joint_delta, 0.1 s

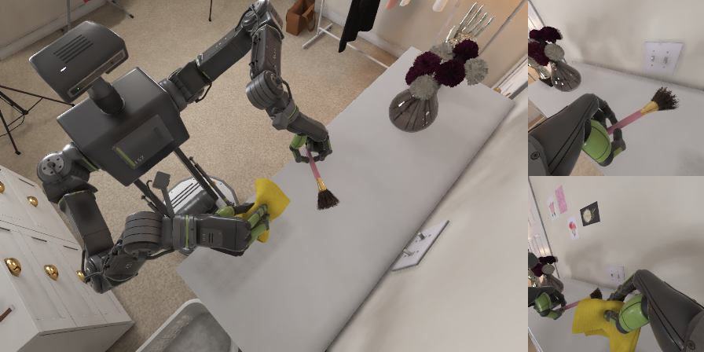R joints 83 13 -34 86 62 -68 54, 561 61 187, 7 80 -59, 91 19 37, 8, tips 19 27 124, 24 48 125, 8 50 125, -10 43 56, -22 42 51. L joints -37 132 62 101 84 -80 108, 539 261 104, 35 -28 -90, -63 -78 0, 1, tips 19 -34 106, 19 -55 107, 6 -45 62, -10 -43 56, -22 -41 51. Torso joints 433. Camera 699 -44 723, -32 28 -90, 71 70 -3

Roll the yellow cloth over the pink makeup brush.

R511499479544499560518492t500531489i494484492m497487493r500500500l500500500 L510483524544525522457499t502487494i504515489m500500500r500500500l501501501
